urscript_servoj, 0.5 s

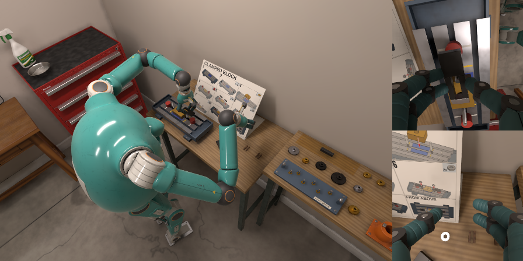R joints 45 37 -17 117 36 -91 116, 549 -168 176, 64 21 -74, 32 -95 0, 41, tips 0 -30 145, 12 29 146, -12 29 147. L joints 86 49 -68 116 87 -98 84, 383 111 144, 0 11 -99, -100 2 0, 23, tips 0 18 145, 12 -26 146, -12 -20 147. Torso joints 476. Base. Camera 5 -710 1066, 28 56 -78, 82 -56 -11
servoj([0.7836, 0.6493, -0.2944, 2.0504, 0.6354, -1.5882, 2.0321]) # right
rq_move(171) # right
set_thumb([0.000, -0.030, 0.145]) # right
set_index([0.012, 0.029, 0.146]) # right
set_middle([-0.012, 0.029, 0.147]) # right
servoj([1.5084, 0.8515, -1.1887, 2.0228, 1.5220, -1.7071, 1.4602]) # left
rq_move(208) # left
set_thumb([0.000, 0.018, 0.145]) # left
set_index([0.012, -0.026, 0.146]) # left
set_middle([-0.012, -0.020, 0.147]) # left
set_torso([0.476])
set_base([0.000, 0.000, 0.0000])

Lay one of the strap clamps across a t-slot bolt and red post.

servoj([0.7819, 0.6487, -0.2952, 2.0489, 0.6353, -1.5867, 2.0313]) # right
rq_move(170) # right
set_thumb([0.000, -0.031, 0.145]) # right
servoj([1.4974, 0.8449, -1.1963, 2.0222, 1.5047, -1.6984, 1.4393]) # left
rq_move(237) # left
set_thumb([0.000, -0.001, 0.137]) # left
set_index([0.012, -0.013, 0.142]) # left
set_middle([-0.012, 0.000, 0.139]) # left
